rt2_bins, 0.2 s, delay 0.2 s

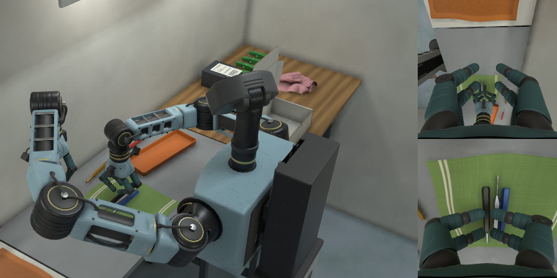R 472 -54 23, 0 0 -100, -100 3 0, 6, tips 19 -11 109, 19 12 109, -19 11 108, -19 -11 109. L 492 187 230, 0 0 -100, 100 -3 0, 27, tips 19 22 131, 19 -22 131, -19 -22 131, -19 22 131. Base. Camera -365 991 1162, 38 -73 -57, -86 -50 7

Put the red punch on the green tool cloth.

0 142 88 130 128 127 130 71 128 110 142 128 145 141 128 145 141 128 110 142 128 128 128 128 128 128 192 128 128 128 128 128 128 128 128 128 128 128 128 128 128 128
